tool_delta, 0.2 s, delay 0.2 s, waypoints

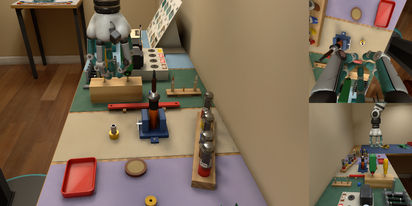R -104 282 597, 1 100 0, -79 1 61, 30, tips 0 -23 146, 21 -7 147, 13 18 147, -13 18 146, -21 -7 146. Base. Camera 506, 1 54 84, 100 -2 0

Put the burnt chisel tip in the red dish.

R442456475499500500501t500499501i500500500m500501500r499500501l500500500 B499500500
